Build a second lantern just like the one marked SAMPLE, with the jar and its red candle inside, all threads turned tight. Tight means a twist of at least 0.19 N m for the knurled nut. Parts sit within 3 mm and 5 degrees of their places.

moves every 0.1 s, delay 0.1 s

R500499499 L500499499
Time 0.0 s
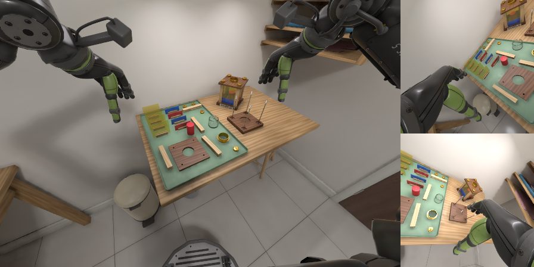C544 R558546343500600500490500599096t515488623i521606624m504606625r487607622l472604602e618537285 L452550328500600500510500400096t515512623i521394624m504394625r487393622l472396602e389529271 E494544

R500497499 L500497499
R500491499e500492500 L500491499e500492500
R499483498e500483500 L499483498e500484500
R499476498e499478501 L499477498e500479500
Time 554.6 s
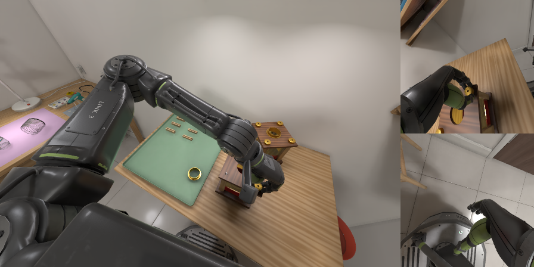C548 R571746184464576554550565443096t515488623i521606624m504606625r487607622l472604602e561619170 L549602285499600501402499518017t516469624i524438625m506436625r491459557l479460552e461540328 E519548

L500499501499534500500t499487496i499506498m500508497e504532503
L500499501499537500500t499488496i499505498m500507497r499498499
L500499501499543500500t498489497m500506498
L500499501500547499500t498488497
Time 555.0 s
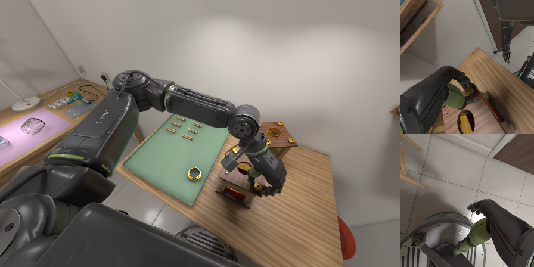C548 R571745184464576554550565443096t515488623i521606624m504606625r487607622l472604602e561619169 L549602285499600500424499565018t516470624i524438625m507436625r490458556l478459551e462550329 E519548

L500499500500548499500t499486495i499507498m499508496
L500499500499549500500t499485495e541508490
L500499500499549500500m500508497
L501498499500544500500t499491498i499503499m500505499
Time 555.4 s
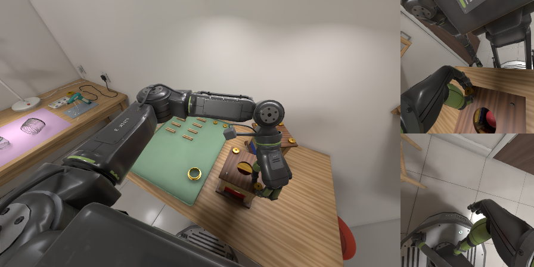C548 R571745184464576554550565443096t515488623i521606624m504606625r487607622l472604602e561619169 L548602285500600500484500599017t516470624i524438625m506436625r490457556l478458551e476558326 E519548

L500498499500530500500t500499500i500501500m500501500
L500498499500517500500t500502500i500498500m500498500
Lt500504500i500496500m500496500
L499499500500497500500t499504500i500495500m500495500e499496501
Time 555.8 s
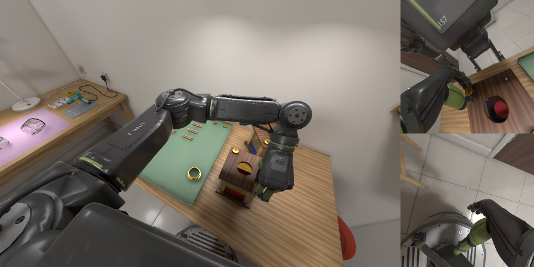C548 R571745184464576554550565443096t515488623i521606624m504606625r487607622l472604602e561619169 L548602285500600500531500595020t517471624i524437625m506436625r490457556l478458551e488558322 E519548

L499499500500485500500e488497505
L498500500500472500500r500501502l500501502
L498500500500461500500i500498500r501503503l500501504
L498499501500454500500t499501500r500502506l500501503e461496512
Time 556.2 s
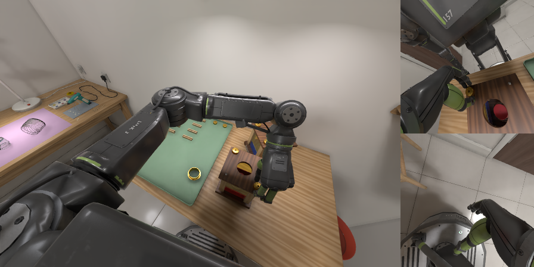C548 R571746184464576554550565443096t515488623i521606624m504606625r487607622l472604602e560619170 L548602285500600501511499599029t516475624i524432625m506431625r490457556l478459552e483558324 E519548

L499499501500452500500r500501503l501501505
L499499500499453500500r500500502l501501504e463485508
L499499499499453499500r500500502l501501504
L499499500500455499500l500500502e477467501
